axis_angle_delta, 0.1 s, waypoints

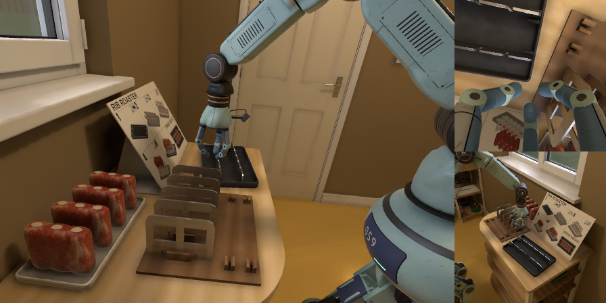R 480 -233 125, 0 0 -100, 20 98 0, 24, tips 0 -20 146, 17 10 147, -17 10 146. Base. Camera 445 455 435, -1 -92 -40, -99 -4 10

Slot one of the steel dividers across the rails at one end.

position: 3.2 7.6 1.5; rotation: 0.03 -0.02 1.00 11.0; gripper: 2.6; thumb: 0.0 0.0 0.0; index: 0.0 0.0 -0.1; middle: 0.0 0.0 0.0
base: 0.0 0.0 0.0
